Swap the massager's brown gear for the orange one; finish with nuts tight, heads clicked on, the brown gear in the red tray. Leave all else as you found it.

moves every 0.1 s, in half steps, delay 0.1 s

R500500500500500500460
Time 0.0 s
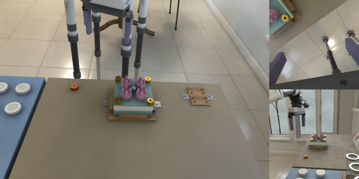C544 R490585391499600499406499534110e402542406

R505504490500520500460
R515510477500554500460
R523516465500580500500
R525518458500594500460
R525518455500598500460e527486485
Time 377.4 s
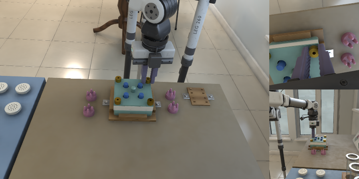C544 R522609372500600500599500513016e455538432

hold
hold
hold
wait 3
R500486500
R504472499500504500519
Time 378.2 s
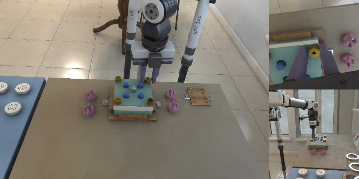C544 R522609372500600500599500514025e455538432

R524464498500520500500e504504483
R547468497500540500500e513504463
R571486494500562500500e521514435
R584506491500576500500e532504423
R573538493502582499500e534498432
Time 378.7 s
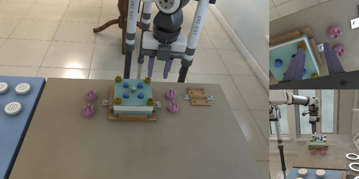C544 R530603371499600500599501487042e458538425

R547558494500578500500e528494453
R523556499500560500500
R507542499500540500500
R500524500499520498500
hold
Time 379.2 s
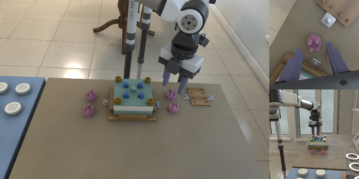C544 R541614370499600500576501435044e464538413

hold
hold
R500516500
R501532502
R501538502
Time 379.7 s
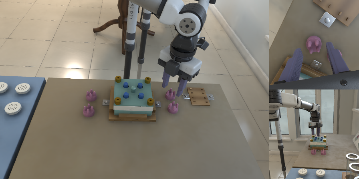C544 R541616370500600500574500433044e464539413

R500530500
R500518500
hold
hold
R502498499500500500460
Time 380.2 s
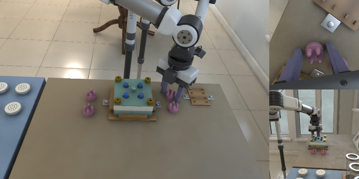C544 R542622370500600500574500433044e464542412

R500500500500500500460
R500500500500500500460
hold
R500500500500500500464
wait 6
R500490500
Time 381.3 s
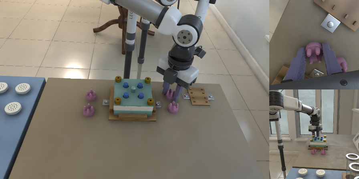C544 R542622370500600500574500433031e464542412

R500476500
R500450500
R497430500e499476517
R485416497e485502523
R466414494e478510532
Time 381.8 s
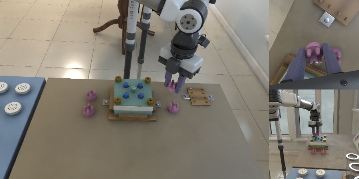C544 R541611370500600499574500433031e464538414

R440430491
R419448488
R412462486
R416468485
R434476488
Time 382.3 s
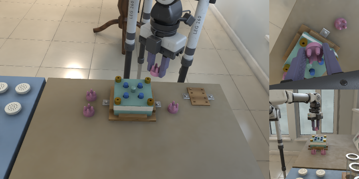C544 R524596367500600500574499433031e457539427

R454484492
R476492497
hold
hold
hold
R500524500
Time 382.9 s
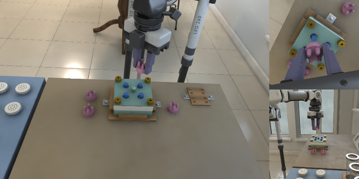C544 R515593366500600500574500433031e455539433

R500548500
R502560499
R503556500
R500544500
R500532500
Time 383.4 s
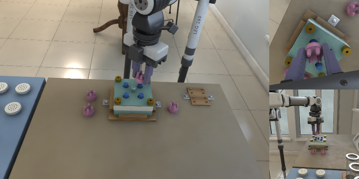C544 R516603366500600500574500433031e454543432

R500526500
R499526498
R499524498
R499514498
R499504498
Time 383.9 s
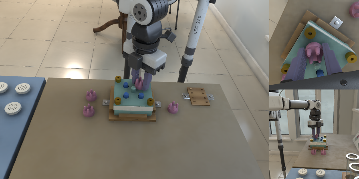C544 R516608366500600500574500433031e453545432

R499494498e500502500
R499492498e500502500
R500492500
hold
hold
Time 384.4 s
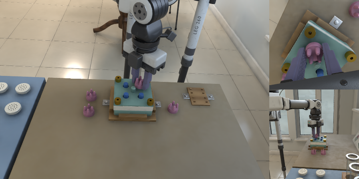C544 R516607366500600500574500433031e453546432

R500504500
R500510500500502500514
R499508498
R499506498500500500500
hold
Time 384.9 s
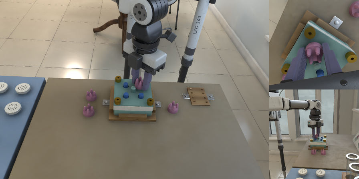C544 R516608366500600500573500432031e453546432

hold
hold
hold
hold
R500468500
R504440499500494500500
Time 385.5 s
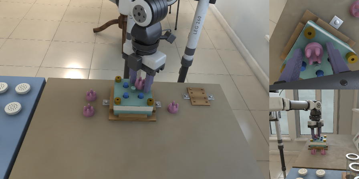C544 R516609366500600500574500432045e453546432

R526436491500470500500
R553456482500440500500
R580478471500416500500
R593496468500402500500
R591516468500394500500
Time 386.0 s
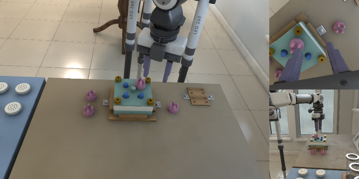C544 R525597362500600500593500464045e458543423

R575534473500392500500e536546419
R548560483499396498500
R526578491499404498500
R510572497497424500500
R503552500497446500500
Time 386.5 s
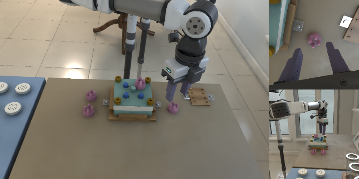C544 R542610356500600500581500559045e465554405

R498526501500472500500
R497508500500490500500
R500500500
hold
R500502500
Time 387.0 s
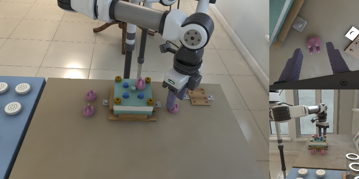C544 R542615357500600500569500573045e465558404

R499516498
R500532500
R500538500
R500532500
R500518500
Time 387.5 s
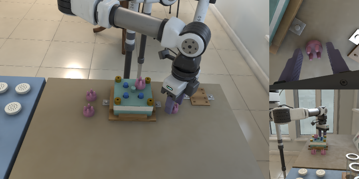C544 R542621356500600500569500573045e465561404

hold
hold
R500500500500500500460
R500500500500500500460
R500500500500500500460
R500500500500500500462
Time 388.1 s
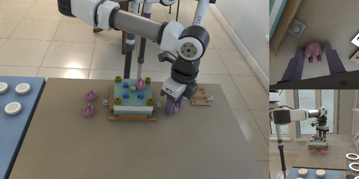C544 R542623357500600500569500573032e465562404

hold
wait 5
R500490500
R500476500
R500450500
R497428500e501472504
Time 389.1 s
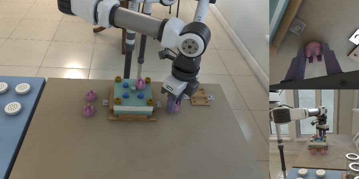C544 R542619357500600500569500573031e465561404

R489410499
R476406499
R449420499
R422444498
R408466497
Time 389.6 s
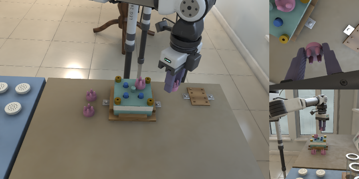C544 R534598356500600500569501572031e463552408

R410476495e470488560
R429484497500500500500e480470554
R452488499e488472539
R475494498
hold
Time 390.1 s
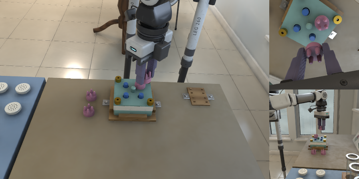C544 R516593355500600500569500572031e457547422

hold
hold
R500524500
R500548500
R500560500
